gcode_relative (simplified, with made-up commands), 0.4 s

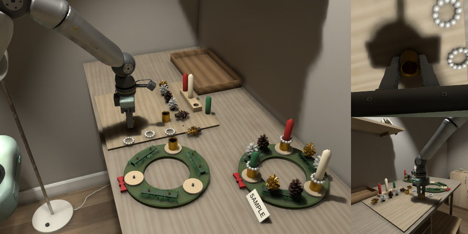R 521 143 922, 0 0 -100, -20 -98 0, 29. Camera 387 -767 1572, 26 78 -57, 94 -33 -1

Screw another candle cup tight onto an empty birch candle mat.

G91 G1 X13.7 Y-43.3 Z25.1 A0.0 B0.5 C17.6 S20.6
